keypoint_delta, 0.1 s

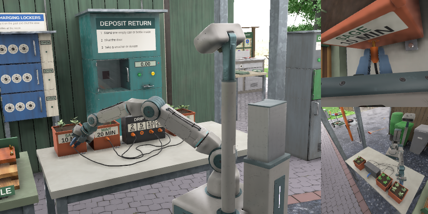R -494 535 1700, -66 68 32, 75 56 36, 14. Base. Camera 602, -1 20 98, 100 4 0

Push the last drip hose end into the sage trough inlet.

R495500510510508505490493495 B500500500
